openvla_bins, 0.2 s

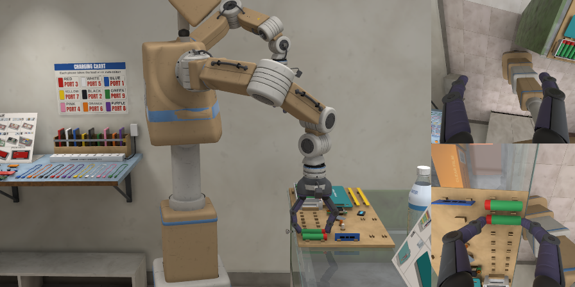R 266 230 1456, 2 98 22, -100 1 8, 60, tips 0 -38 146, 0 39 146. L 247 -142 2064, 3 98 22, 16 21 -96, 126, tips 0 75 146, 0 -74 147. Base. Camera 580, -3 -98 -22

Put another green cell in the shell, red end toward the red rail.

129 116 129 128 128 128 91 128 128 128 128 128 128 128 128 128 128 128 128 255 128 128 128 128 128 128 128 128 128
